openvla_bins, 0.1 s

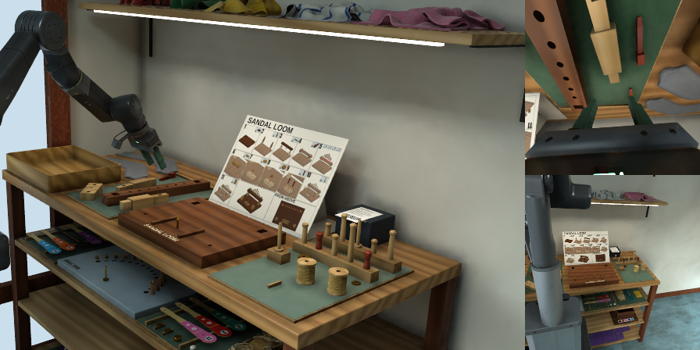R -347 -39 2112, 31 75 58, -72 -22 66, 56. Base. Camera 626, 5 -96 -26

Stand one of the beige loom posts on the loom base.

116 135 119 128 121 126 130 128 128 128
